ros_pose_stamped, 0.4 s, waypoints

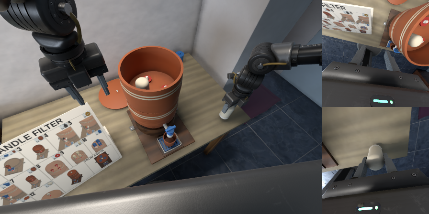R 464 -378 100, 0 0 -100, 34 -94 0, 44. L 380 130 402, 0 0 -100, 36 -93 0, 54. Base. Head -7 57. Camera 120 -10 718, 54 -7 -84, -13 -99 0
right_pose: {position: {x: 0.4644, y: -0.3779, z: 0.0996}, orientation: {x: 0.985, y: 0.174, z: 0.000, w: 0.000}}
right_gripper: {position: 0.0442}
left_pose: {position: {x: 0.3803, y: 0.1302, z: 0.4018}, orientation: {x: 0.983, y: 0.185, z: -0.002, w: 0.001}}
left_gripper: {position: 0.0544}
base: {forward: 0.0000, left: 0.0000, turn_left: 0.000}
head: {pan: -0.131, tilt: 1.000}

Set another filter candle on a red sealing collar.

right_pose: {position: {x: 0.4654, y: -0.3752, z: 0.2536}, orientation: {x: 0.940, y: 0.340, z: 0.001, w: -0.001}}
right_gripper: {position: 0.0383}
left_pose: {position: {x: 0.3801, y: 0.1304, z: 0.4019}, orientation: {x: 0.983, y: 0.185, z: -0.002, w: 0.002}}
